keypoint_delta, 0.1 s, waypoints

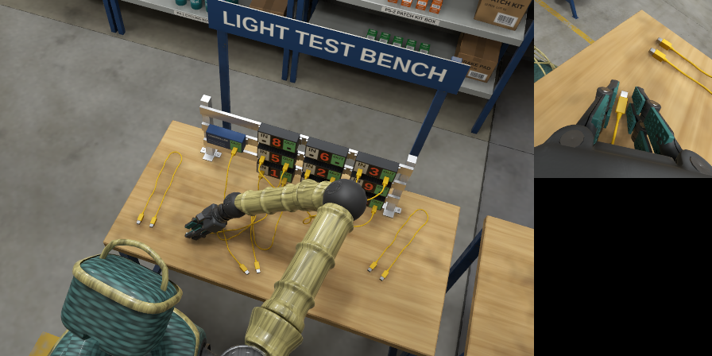R -208 1734 881, -67 74 -5, -9 -1 100, 25. Base. Camera 2591, 3 84 54, 100 -3 0

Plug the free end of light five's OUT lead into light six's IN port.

R500499501500500509501500489
